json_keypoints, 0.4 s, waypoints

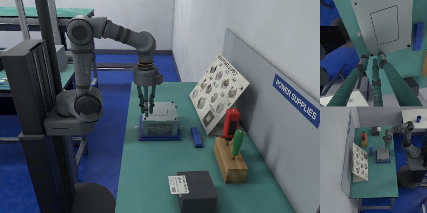R 402 -98 129, 3 -2 -100, 89 46 1, 26. Base. Camera 400 -1067 688, 5 87 -48, 100 -4 3
{"arm": {"points": [399.0, -95.5, 248.8, 381.8, -108.6, 128.6, 422.5, -87.3, 129.2]}, "base": [0.0, 0.0, 0.000]}

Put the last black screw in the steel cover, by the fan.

{"arm": {"points": [478.1, 34.7, 250.5, 456.7, 29.2, 130.3, 502.0, 36.4, 130.7]}, "base": [-0.1, 0.0, 0.000]}
